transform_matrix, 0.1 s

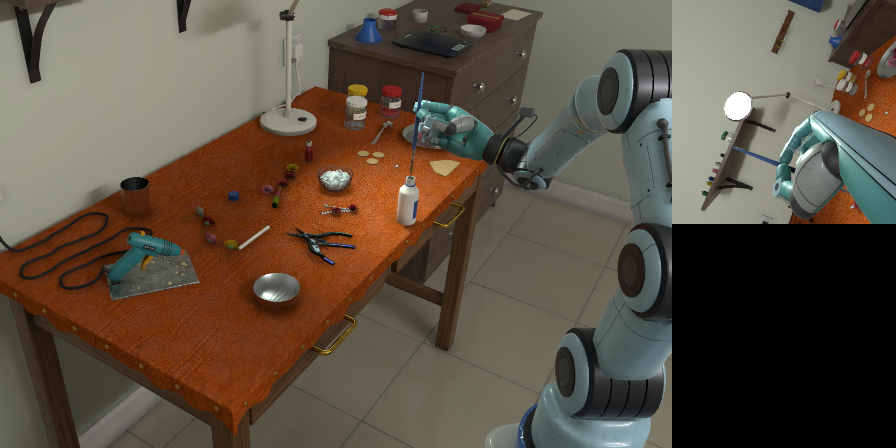R 829 127 256, 2 96 26, 100 0 -6, 0, tips 21 45 128, 23 64 130, 8 52 78, -12 50 69, -26 49 63. Camera -360 583 803, 81 -21 -54, -22 -97 4
matrix: 0.058 0.998 0.017 0.829 -0.265 -0.001 0.964 0.127 0.963 -0.061 0.264 0.256; gripper: 0.000; thumb: 0.021 0.045 0.128; index: 0.023 0.064 0.130; middle: 0.008 0.052 0.078; ring: -0.012 0.050 0.069; little: -0.026 0.049 0.063

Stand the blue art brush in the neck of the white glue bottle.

matrix: 0.067 0.998 0.019 0.828 -0.257 -0.001 0.966 0.127 0.964 -0.070 0.256 0.246; thumb: 0.021 0.048 0.126; index: 0.023 0.061 0.129; little: -0.025 0.049 0.063
